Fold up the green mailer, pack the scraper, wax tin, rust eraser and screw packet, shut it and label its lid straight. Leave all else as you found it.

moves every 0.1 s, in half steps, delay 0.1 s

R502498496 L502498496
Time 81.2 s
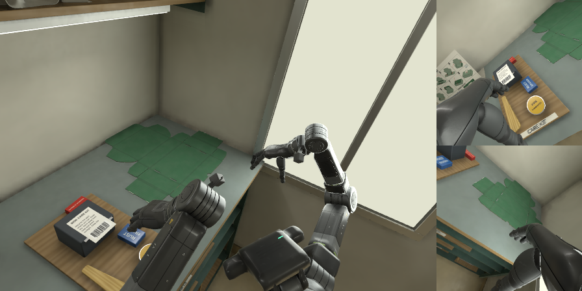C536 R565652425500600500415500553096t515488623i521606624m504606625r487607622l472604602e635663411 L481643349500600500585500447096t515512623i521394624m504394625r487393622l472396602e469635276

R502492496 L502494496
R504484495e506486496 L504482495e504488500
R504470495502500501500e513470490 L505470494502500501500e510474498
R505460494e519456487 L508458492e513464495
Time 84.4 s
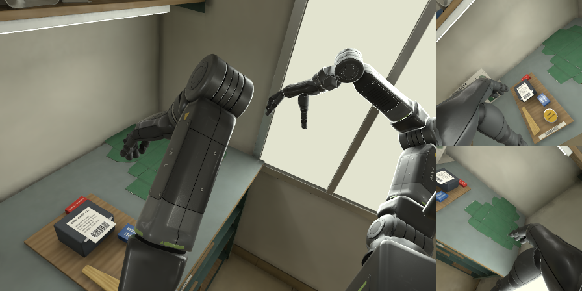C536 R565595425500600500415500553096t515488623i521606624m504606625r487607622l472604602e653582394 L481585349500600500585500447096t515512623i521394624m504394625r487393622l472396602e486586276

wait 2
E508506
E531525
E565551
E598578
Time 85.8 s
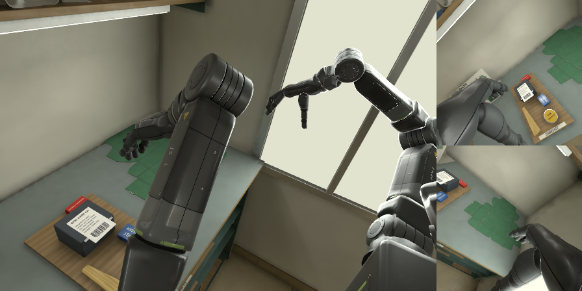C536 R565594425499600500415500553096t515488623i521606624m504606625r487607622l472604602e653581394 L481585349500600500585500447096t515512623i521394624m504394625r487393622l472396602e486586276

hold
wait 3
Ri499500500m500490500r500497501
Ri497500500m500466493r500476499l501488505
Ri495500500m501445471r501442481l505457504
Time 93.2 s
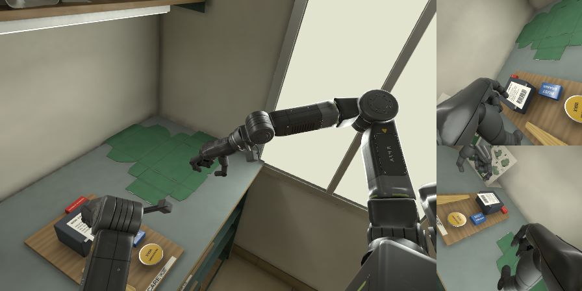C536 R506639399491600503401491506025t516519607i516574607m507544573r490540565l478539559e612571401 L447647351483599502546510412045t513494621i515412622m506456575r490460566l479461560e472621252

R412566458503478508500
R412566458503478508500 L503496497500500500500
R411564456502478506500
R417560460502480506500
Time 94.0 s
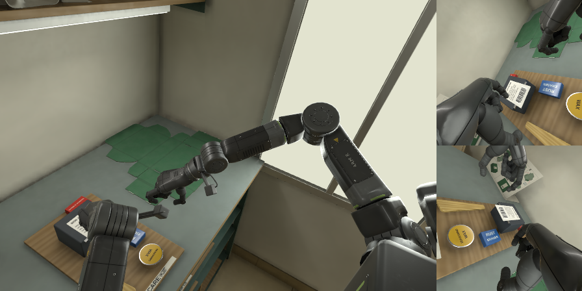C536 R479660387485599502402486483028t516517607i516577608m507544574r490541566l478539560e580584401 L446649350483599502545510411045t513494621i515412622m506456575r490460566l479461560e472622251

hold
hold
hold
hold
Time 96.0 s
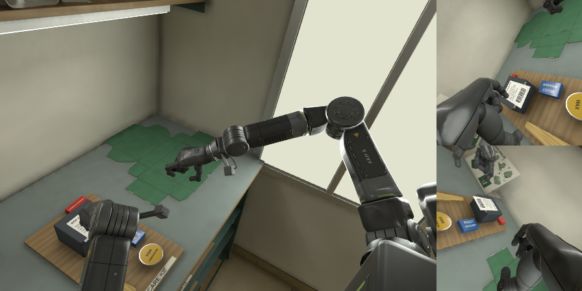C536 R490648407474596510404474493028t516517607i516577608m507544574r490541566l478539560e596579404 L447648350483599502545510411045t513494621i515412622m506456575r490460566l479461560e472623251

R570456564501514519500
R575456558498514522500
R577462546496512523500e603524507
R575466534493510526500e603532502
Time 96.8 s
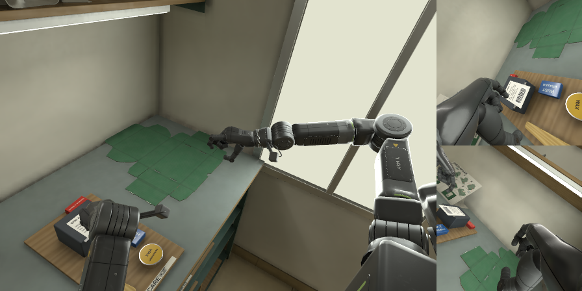C536 R517634422444582508418443511028t516517607i516577608m507544574r490541566l478539560e636588405 L447649350483599502545510411045t513494621i515412622m506456575r490460566l479461560e472623251

R527482458483496534500e559594497
R517488460482496532500e540600494
R507498474484498525500e524596495
R497514499488502513500
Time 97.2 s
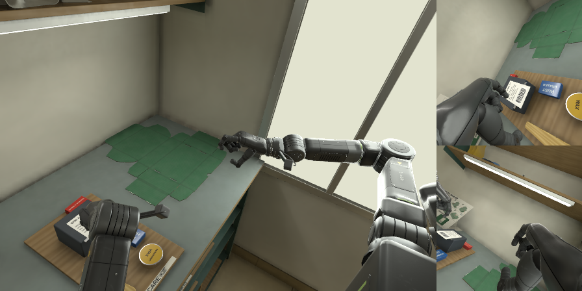C536 R522631415426567498433427517028t516517607i516577608m507544574r490541566l478539560e649608404 L447648350483599502545510411045t513494621i515412622m506456575r490460566l479461560e472622251

R491534522489508500500
R483548536490508491500
R476560534490508485500e468564505
R469558524491504482500e456558508
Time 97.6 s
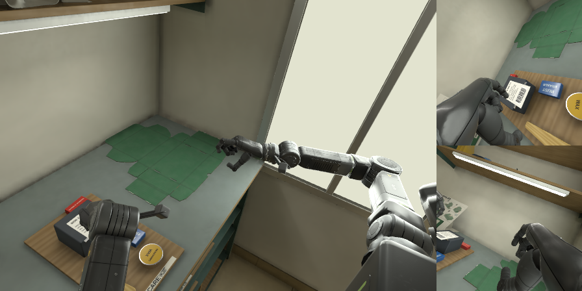C536 R519638420426567496434429525028t516517607i516577608m507544574r490541566l478539560e648625404 L447648350483598502545510411045t513494621i515412622m506456575r490460566l479461560e472622252

R459558509492500479500e446554509
R451552495494494479500e438544510
R446546481497490480500e431536510
R441540473499488479500e427526510
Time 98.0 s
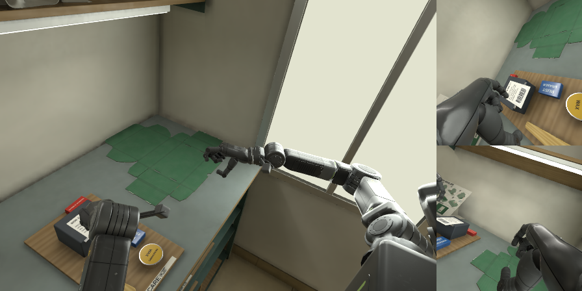C536 R511650422436576491425440528028t516517607i516577608m507544574r490541566l478539560e638635406 L447648350483598502545510411045t513494621i515412622m506456575r490460566l479461560e472622252

R438532465501486478500e421518510 L501498497
R438524459505482479500e419506511
R443518455507482478500e420500508
R445510454509482479500e419492506
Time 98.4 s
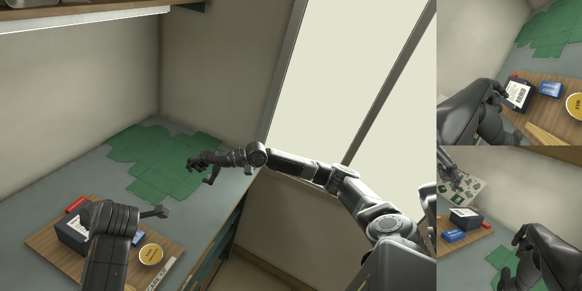C536 R499658415449585485414452518028t516517607i516577608m507544574r490541566l478539560e623639408 L447649351483598502545510411045t513494621i515412622m506456575r490460566l479461560e472622252

R449502455512482481500e423484505
R454500457514482480500e427478504
R459496460515482482500e430474502
R464492466515484484500e438472499
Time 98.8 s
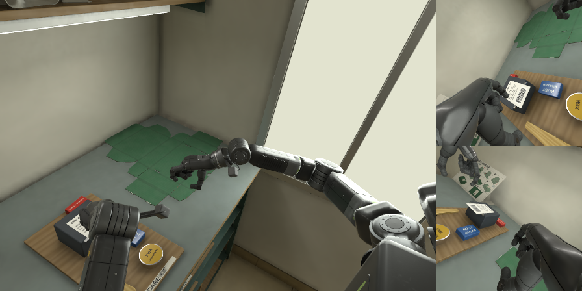C536 R489659407464592487407465504028t516517607i516577608m507544574r490541566l478539560e607637410 L447648351483598502545510411045t513494621i515412622m506456575r490460566l479461560e472622252

R469488469515486484500e442470498
R475486473516488486500e445470497
R479486478516490486500e454468496
R482486481515492488500e460470496
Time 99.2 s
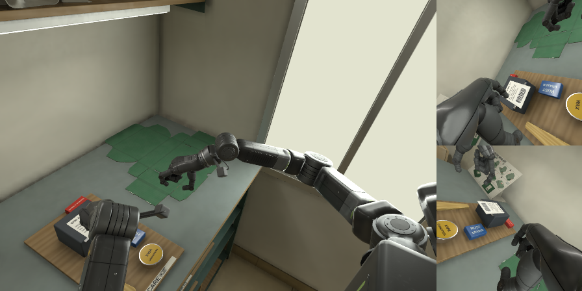C536 R483658402476597493403475492028t516517607i516577608m507544574r490541566l478539560e596631410 L447648351483598502545510411045t513494621i515412622m506456575r490460566l479461560e472622252

R486486484514492491500e466474495
R491488488510494492500e473480495
R493488492508496493500e482482496
R495490493507496495500
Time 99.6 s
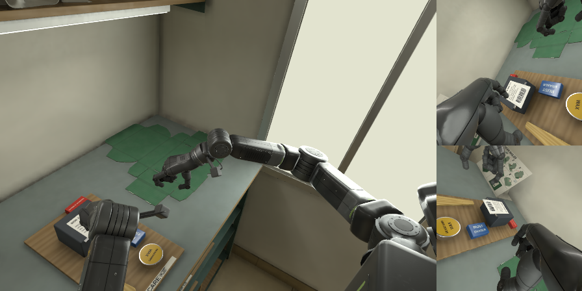C536 R481656400483599500403483485028t516517607i516577608m507544574r490541566l478539560e590626409 L447648350483598502545510411045t513494621i515412622m506456575r490460566l479461560e472622252

hold
hold
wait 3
R503498497
hold
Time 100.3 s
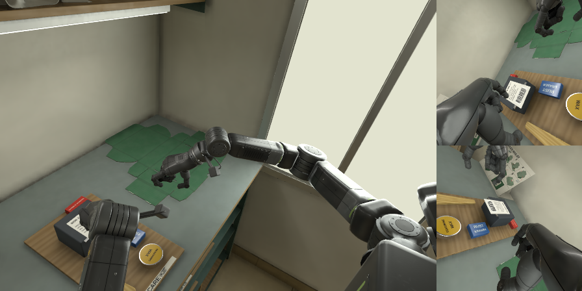C536 R480655400484599502403485483028t516517607i516577608m507544574r490541566l478539560e588624409 L447648350483598502545510411045t513494621i515412622m506456575r490460566l479461560e472622252

hold
hold
B503498496
B511493484
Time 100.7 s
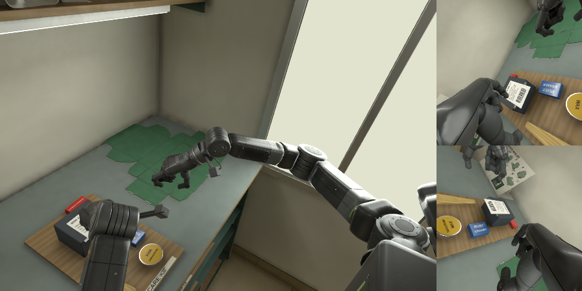C536 R481655400484599502403485484028t516517607i516577608m507544574r490541566l478539560e588624409 L447648351483598502545510411045t513494621i515412622m506456575r490460566l479461560e472622252

B523484468
B534476451
B543469439
R501504511 B548464430
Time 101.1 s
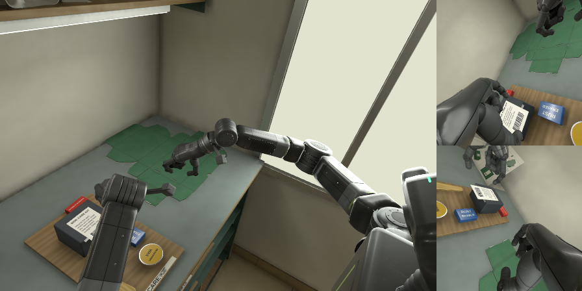C536 R489655421485599504401485494028t516517607i516577608m507544574r490541566l478539560e594624418 L450648375483598505536510407045t513494621i515412622m506456575r490460566l479461560e467622270

B549463429
B547465432
B542469438
B533476451
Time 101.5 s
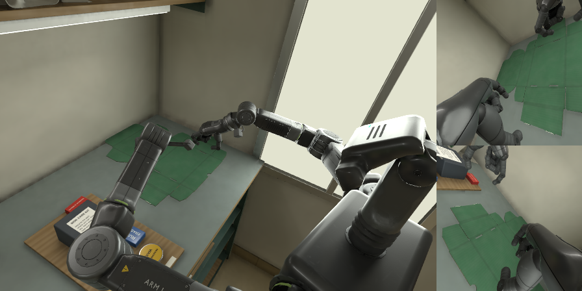C536 R511656463486599506402485514028t516517607i516577608m507544574r490541566l478539560e614624437 L463649426484599507516509402045t513494621i515412622m506456575r490460566l479461560e458622318

B523483466
B512492483
hold
hold
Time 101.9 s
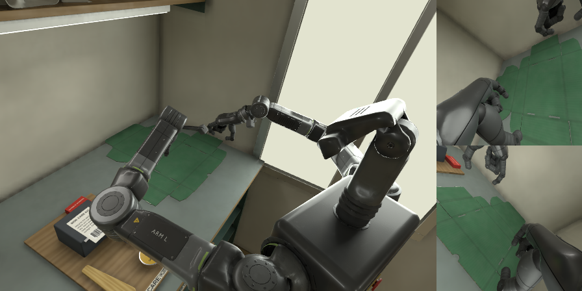C536 R523656478486599507404485522028t516517607i516577608m507544574r490541566l478539560e626624445 L473648446485598508508509401045t513494621i515412622m506456575r490460566l479461560e458622343

hold
hold
hold
hold
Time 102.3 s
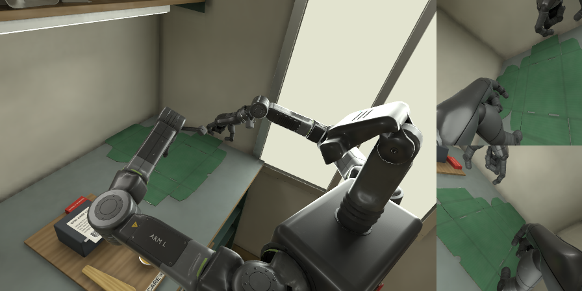C536 R522655477486599508404485522028t516517607i516577608m507544574r490541566l478539560e625624445 L472648445485599508508510401045t513494621i515412622m506456575r490460566l479461560e458622343

hold
hold
hold
hold
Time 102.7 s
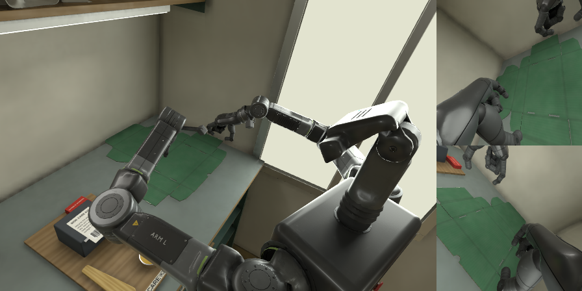C536 R522655477486599508404485522028t516517607i516577608m507544574r490541566l478539560e625624445 L472648445485598508508510401045t513494621i515412622m506456575r490460566l479461560e458622343

R491514481 L493520504497502497500
R482532460 L487544512496504493500
R470554438 L477570519495506488500
R465560429 L472582523493506487500
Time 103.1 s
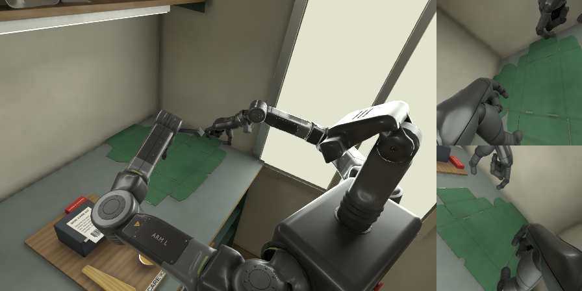C536 R520660473486599508404485522028t516517607i516577608m507544574r490541566l478539560e625625445 L470654446488599507507507400045t513494621i515412622m506456575r490460566l479461560e459624344

R463568425 L471590524492508486500
R466570428500502500500 L474592524492508486500
R473574441 L477590519496506490500
R481576455 L484588512497502494500
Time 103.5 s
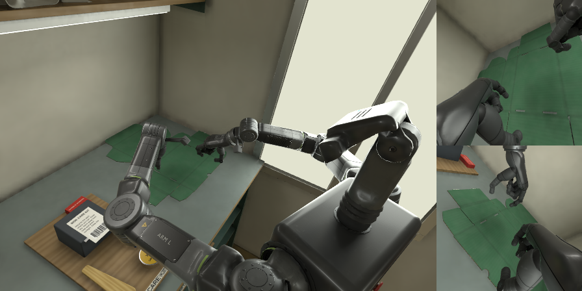C536 R512674459487599508404485523028t516517607i516577608m507544574r490541566l478539560e621632444 L465672452498600501502501400045t513494621i515412622m506456575r490460566l479461560e464631348

R488576473e488534490 L493582504
R494568484 L500574500
R499544493 L500562497
L500550497
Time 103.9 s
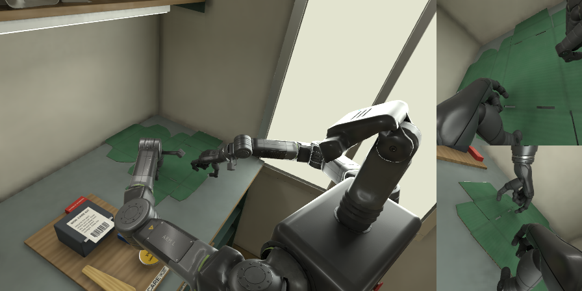C536 R510688454487599508404485523028t516517607i516577608m507544574r490541566l478539560e618639442 L464689453500600500501500400045t513494621i515412622m506456575r490460566l479461560e468638351

L502532496
hold
R497502503 L499532496
hold
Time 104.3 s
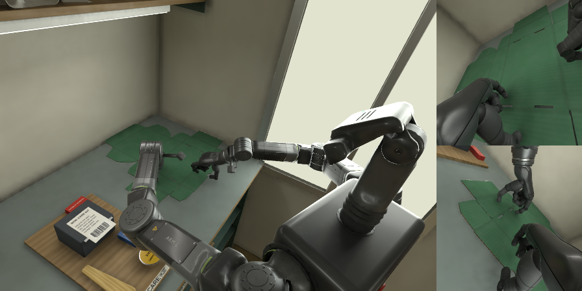C536 R510689454486599508404485523028t516517607i516577608m507544574r490541566l478539560e618640442 L464690453499600500502500400046t512495621i514411622m506456575r490460566l479461560e470639352

Lt502498501i502500501
Lt502498500
Lt502497500
R496500504 L500532494500502497500t501497499
R495500507 Lt501496499
Lt501495499
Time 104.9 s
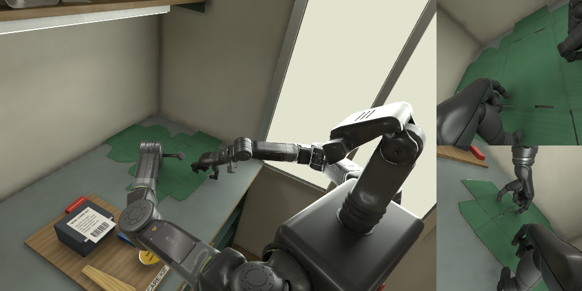C536 R510689454486599508404485523028t516517607i516577608m507544574r490541566l478539560e618640442 L464690453499600500501500400046t513495621i515411622m506456575r490460566l479461560e470639352

Lt500494499i501501501
Lt499493499
L500532497t498492499
R497506503
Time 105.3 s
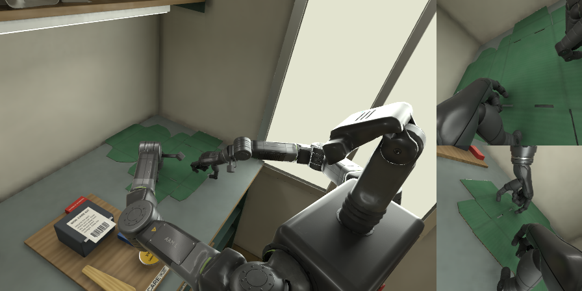C536 R510689454486599508404485523028t516517607i516577608m507544574r490541566l478539560e618640442 L464690453500600501501501400045t513494621i515411622m506456575r490460566l479461560e470640352

R497526503 Lt499494499i502502501
R494538505 Lt499495499
R485530511
R480510513
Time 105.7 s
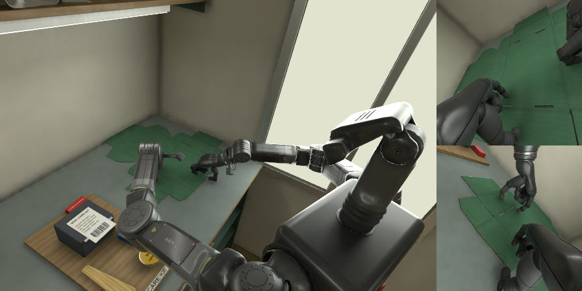C536 R510693455486599508404485523028t516517607i516577608m507544574r490541566l478539560e617642441 L464690453500600502501502400040t512489620i515412622m506456575r490460566l479461560e470640352

R478510512 Lt499498500
R481510512 Lt499499500
R483512511
R483512511 Lt499500500
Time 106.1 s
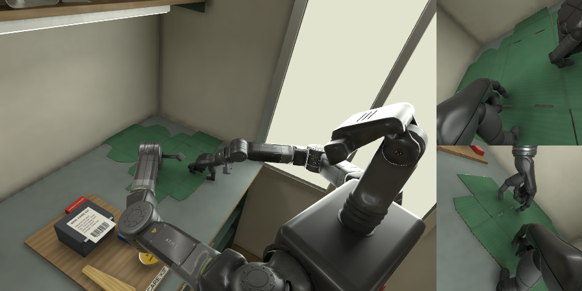C536 R507693456487599508404486523031t517515607i516577608m507544574r490541566l478539560e614642441 L464690453500600502501502400039t511487620i515411623m506456575r490460566l479461560e470640351

Rt498504499 Lt500501500
R487512507t497505499 Li503503500
R491506505t496506498 Lt500502501
R494500503t496507498
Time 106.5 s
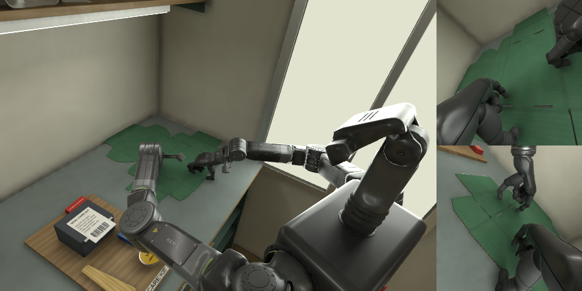C536 R507693457488599508404486523032t518513608i516577608m507544574r490541566l478539560e613642441 L464690453500600502502502400039t511488619i515411622m506456575r490460566l479461560e470640352

R496494501t496507498 Li502503501
R494486503t496507498 Lt500502500
R491480502t496507497 Lt500502500
R490472504 Lt500502500
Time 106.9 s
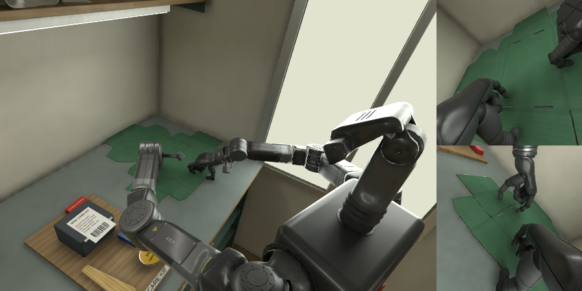C536 R507692457487599508404486523030t517515608i516577608m507544574r490541566l478539560e614642441 L464690454500600501501501400040t511489620i516412622m506456575r490460566l479461560e470640352

R487468507t495507496
R481462509
R471454513 Li501501501
R461448520503498503500e473472506
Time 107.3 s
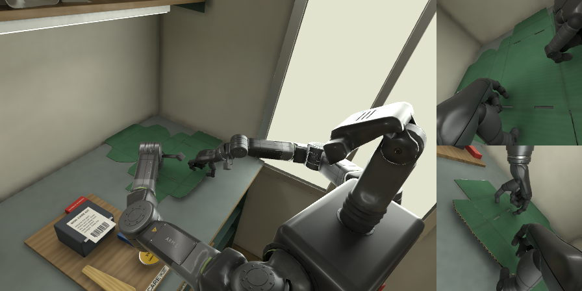C536 R507688457487599508404486523029t517516608i516577608m507544574r490541566l478539560e614640442 L464690454500600502501502400040t511489619i515413622m506456575r490460566l479461560e470640352

R448448529503498506500t495506496e457472504
R439462534t496505496e448478499 Li502501501
R433476537501500504500e438486492 Le500502500
R433492537503500503500t498501499
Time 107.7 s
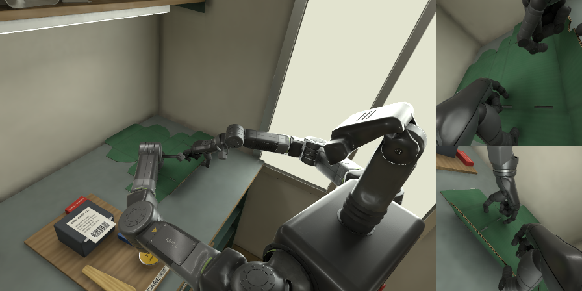C536 R499678461485598508404483523025t514521605i516577608m507544574r490541566l478539560e607635443 L464690454500600502501502400040t510489619i515413622m506456575r490460566l479461560e470640351

R439508531503500503500t499499500 Lt500501501i501500501
R445520529503500503500t499498500
R455532525503500503500t500498500 Li501499501
R462540521503500503500t501497500
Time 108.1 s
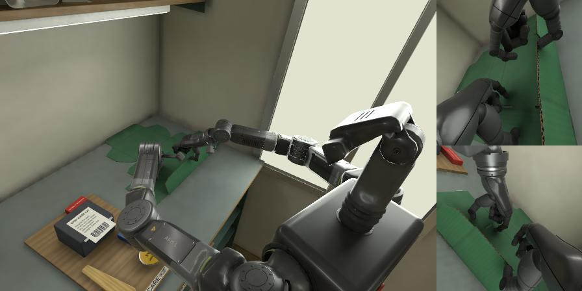C536 R488679467483598510404481522025t513521605i516577608m507544574r490541566l478539560e594635440 L464690454500600502501502400040t511489620i516413623m506456575r490460566l479461560e469639351

R472540517501500504500
R485530511t501496501 Li500499501
R504510502501498501500t501497501
R526494495501494499500t501497501
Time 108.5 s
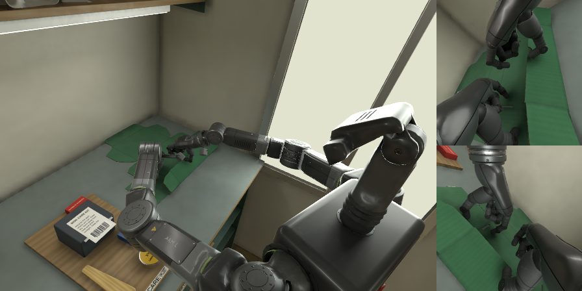C536 R483683471481598511405479522026t515519606i516577608m507544574r490541566l478539560e588637437 L464690453500600502501502400039t511488620i515412623m506456575r490460566l479461560e469639351

R550474492500490497500t502496501 Li501499500
R562456497500486497500
R560444512503482497500
R542450537504476496500
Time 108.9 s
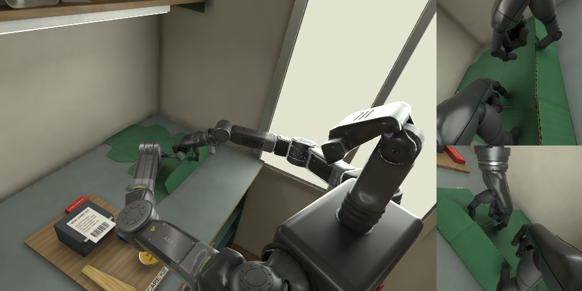C536 R490678469482598511403480517030t517515607i516577608m507544574r490541566l478539560e597636441 L464690454500600502501502400040t511489620i515413623m506456575r490460566l479461560e469639351

R510468561504472496500t500500499
R483496573504472496500t500501500 Li500498500
R475526564503474497500
R483542546503480497500 Li500497500
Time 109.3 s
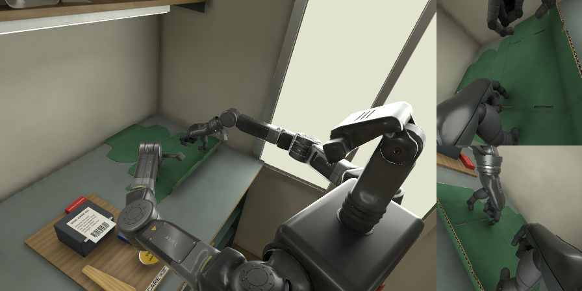C536 R494672481482598511402482497029t517516607i516577608m507544574r490541566l478539560e590632439 L464690454500600502501502400040t511489620i515413622m506456575r490460566l479461560e469639352

R493534525503488497500 Lt500502501
R500514511 Li500497501
hold
hold
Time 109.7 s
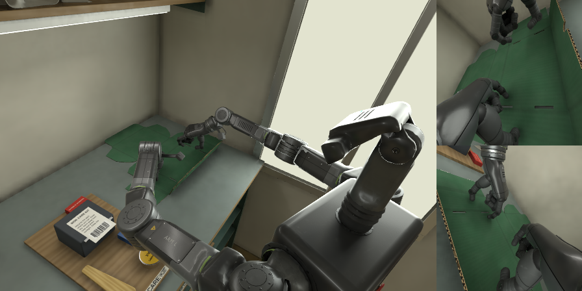C536 R492677485482598510402483489029t516516607i516577608m507544574r490541566l478539560e583632437 L464690454500600502501502400040t511489620i515413622m506456575r490460566l479461560e469639352

hold
R499502501 Li500496501
R497508500 L500526492
R490528495 L500500492t500502500i500495500
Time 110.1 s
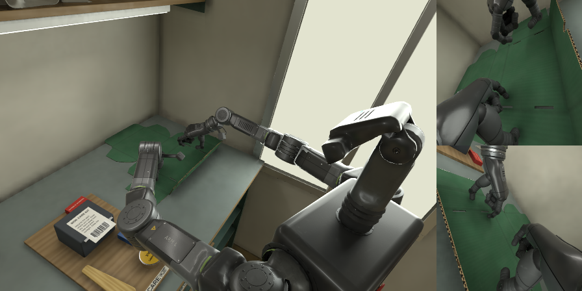C536 R493677485482598511402483489029t516516607i516577608m507544574r490541566l478539560e583632437 L464690454500600502501502400040t511490620i515413623m506456575r490460566l479461560e469639352

R488548490 L499468493
R499558484500498500500 L499424496t502503501i501497500
R515550484 L503386494t503503501i500501500
R529532481501500501500e545526513 L516378482t503503501i500503500
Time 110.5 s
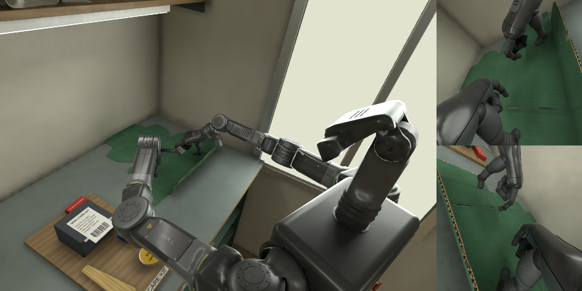C536 R491687484483598510402484489029t516516607i516577608m507544574r490541566l478539560e582635435 L463681453501600500501500400045t512492621i515408623m506456575r490460566l479461560e468636351

R532516479501502501500 L530394470501498501500
R535504470500506500500 L543428449503496503500e464476457
R538502459500510500500 L555462436503494503500
R548500445500514500500 L564486425501494501500t501500500
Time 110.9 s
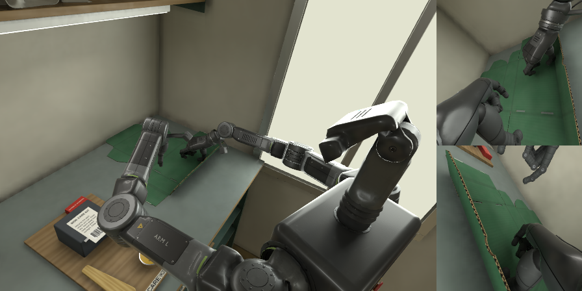C536 R497690479483598511402484491029t516517607i516577608m507544574r490541566l478539560e593640438 L469663446499600502503502400045t514494621i515411623m506456575r490460566l479461560e461629346

R558498436499516501500 L568496424501496501500
R564498430499516501500t500500499 L568500424503496503500
R567500428499518501500 L568500424503494503500
R565500426497518500500 L568500424501494501500
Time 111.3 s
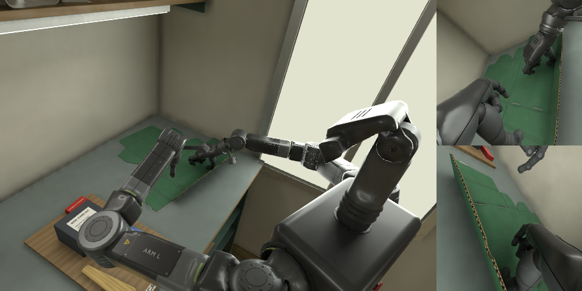C536 R508690467483598514401483502028t516517607i516577608m507544574r490541566l478539560e613641442 L482662431496600504506505400045t515494621i515411623m506456575r490460566l479461560e455631335

R565500426497518500500 L567498425501494501500
R561498430499518499500 L567498425501496501500e491504473
R558498436500516500500t500499500 L565498423503496503500e492502477
R546498447500514500500 L565498423503496503500e495504483
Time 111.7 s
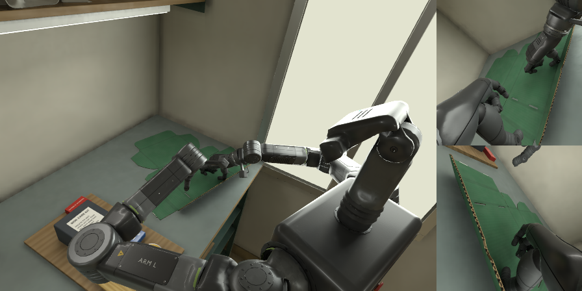C536 R520691453485598515402483514028t516517606i516577608m507544574r490541566l478539560e628642440 L494662416495600506510507401045t515494621i515411623m506456575r490460566l479461560e452633328

R533498462500510500500 L559500432501494501500e499508493
R508492488499506499500 L539500456
R490486512499500499500t501500500 L516500482500498500500
R482480528495488494500
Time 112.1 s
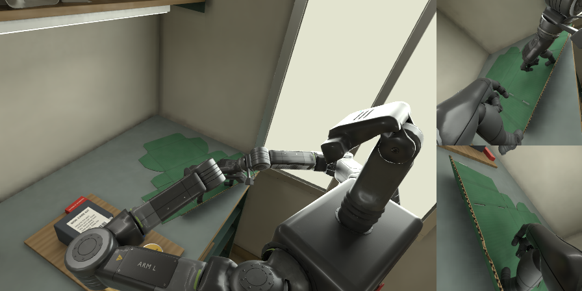C536 R525690447486598516404483520028t516517607i516577608m507544574r490541566l478539560e634644438 L504661405493599508513509401045t515494621i515411623m506456575r490460566l479461560e452634325

R486476532493476490500 L500500500
R493474528492468488500
R502478523492466488500
R506480519492468488500
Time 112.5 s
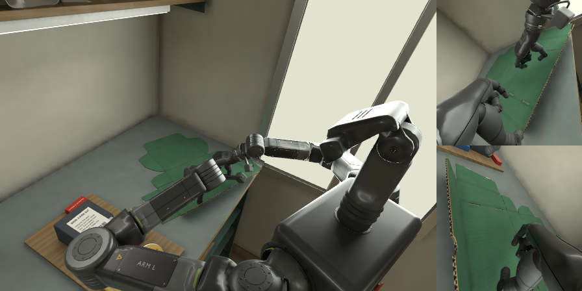C536 R523685453491599508400491502028t516517607i516577608m507544574r490541566l478539560e629637442 L504662405493599508513509401045t515494621i515411623m506456575r490460566l479461560e452634326

R506480519491466487500
R503480519491466487500
R502482517492468488500e463484507
R502488509496480493500
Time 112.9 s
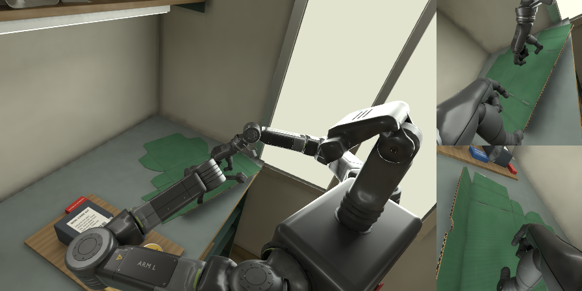C536 R524682457498600501402498482028t516517607i516577608m507544574r490541566l478539560e625634443 L504662405493599508513509401045t515494621i515411623m506456575r490460566l479461560e452634326

R501494501
hold
hold
hold
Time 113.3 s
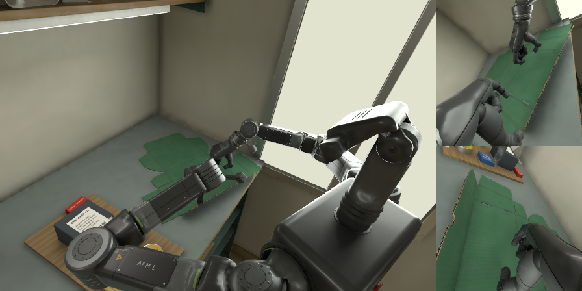C536 R525681457500600500403500477028t516517607i516577608m507544574r490541566l478539560e622633444 L504662405493599508513509401045t515494621i515411623m506456575r490460566l479461560e452634326

hold
R500498497
R503498494
L502498496
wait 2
